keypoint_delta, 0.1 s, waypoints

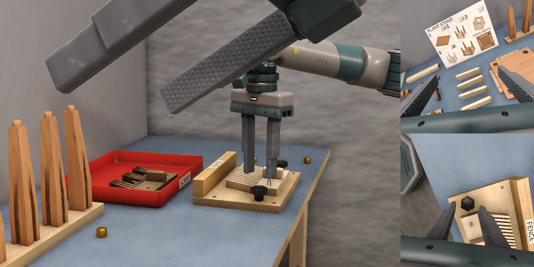R 123 311 1127, 0 100 0, -71 0 71, 48. L -49 46 402, -80 55 25, 44 24 86, 128. Base. Camera 397, 0 20 98, 100 0 0

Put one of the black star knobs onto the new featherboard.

R500529500501501509498501492 L501500501499499500499499500 B500500500
